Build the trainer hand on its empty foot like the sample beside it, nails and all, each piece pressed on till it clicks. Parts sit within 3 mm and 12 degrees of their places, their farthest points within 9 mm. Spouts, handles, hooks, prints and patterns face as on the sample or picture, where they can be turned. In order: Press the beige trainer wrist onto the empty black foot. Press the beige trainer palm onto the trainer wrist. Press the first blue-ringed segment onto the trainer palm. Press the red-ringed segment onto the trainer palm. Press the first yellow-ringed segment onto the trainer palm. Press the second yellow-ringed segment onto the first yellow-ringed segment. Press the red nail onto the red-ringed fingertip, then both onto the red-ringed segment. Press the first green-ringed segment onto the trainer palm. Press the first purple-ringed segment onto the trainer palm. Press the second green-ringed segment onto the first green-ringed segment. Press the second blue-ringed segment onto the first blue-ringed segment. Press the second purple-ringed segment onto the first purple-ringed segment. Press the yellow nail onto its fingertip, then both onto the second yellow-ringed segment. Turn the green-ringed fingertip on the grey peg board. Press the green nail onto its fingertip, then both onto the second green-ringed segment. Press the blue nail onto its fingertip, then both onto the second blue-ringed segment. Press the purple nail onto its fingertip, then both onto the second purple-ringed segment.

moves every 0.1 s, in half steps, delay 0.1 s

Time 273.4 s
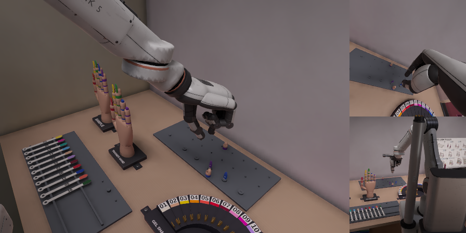C532 R526594376512599507589486544002t521549676i523584678m509562606r486558594l470555584e433469295

R562570476
R549566481502502496500
R532558488
R516550494
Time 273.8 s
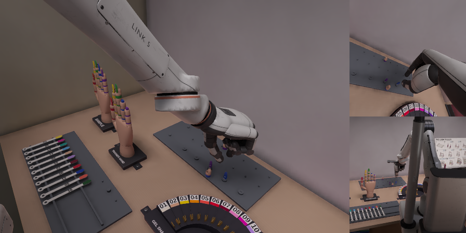C532 R539610372513599507589486543002t521549676i523584678m509562606r486558594l470555584e446476301

R505532498
R500514500
hold
hold
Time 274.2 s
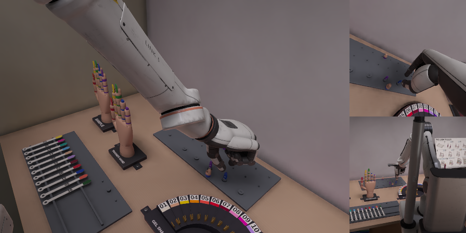C532 R540616371513599507589485542002t521549676i523584678m509562606r486558594l470555584e451480304

hold
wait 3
R499502497
R499508497498500499500
R499514497
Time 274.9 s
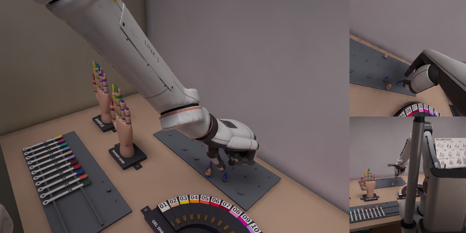C532 R540616371514599507589485543002t521549676i523584678m509562606r486558594l470555584e451481304

R500516500
R499518497
R499516497
R499516497
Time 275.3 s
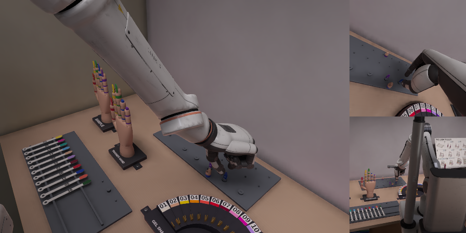C532 R540620371514599506589485543002t521549676i523584678m509562606r486558594l470555584e452483306

R499516497
R499512497
R499508497t500502500i500498500
Rt500504500i500496500
